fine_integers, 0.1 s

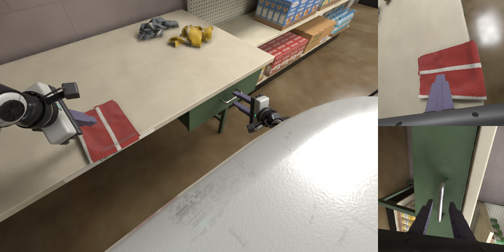R 477 -586 743, 93 -18 -31, 30 -6 95, 40. L 576 -29 905, 41 -37 -83, -90 -1 -44, 0. Base. Head -38 52. Camera 129 -46 1318, 49 -38 -79, -61 -79 0
47693,-58616,74307,15428,12645,9238,3980,57620,-2865,90485,-20108,21661,-8857,0,0,0,0,-6619,9066

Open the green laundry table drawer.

48215,-58769,74116,15428,12640,9232,3980,57623,-2863,90486,-20114,21661,-8853,19,-3,0,0,-6616,9065
